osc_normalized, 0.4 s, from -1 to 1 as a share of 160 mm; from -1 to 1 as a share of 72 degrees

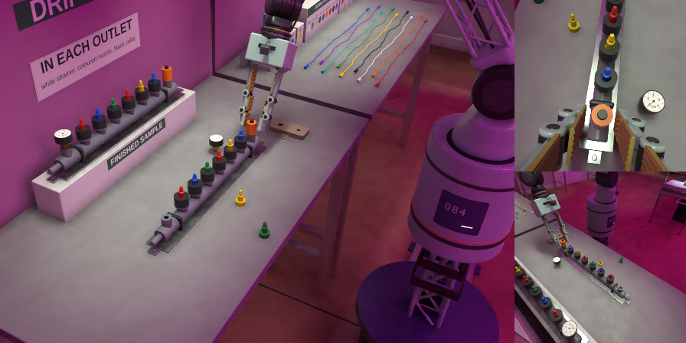R 209 -612 106, 47 1 -88, 0 -100 -1, 42. Base. Camera 1437 -3 919, -73 -35 -59, -46 89 4

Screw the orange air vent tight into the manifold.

[0.036, -0.004, 0.000, 0.000, 0.200, 0.000, 0.52, 0.000, 0.000, 0.000]
